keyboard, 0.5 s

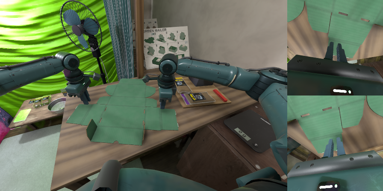R 90 382 365, 1 100 -1, 8 1 100, 12. L -284 382 394, 0 100 0, -8 0 -100, 12. Base. Head -14 41. Camera 436, 0 66 75, 100 0 0

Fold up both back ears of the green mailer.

R> d7 f2 w51 L> f2 w50
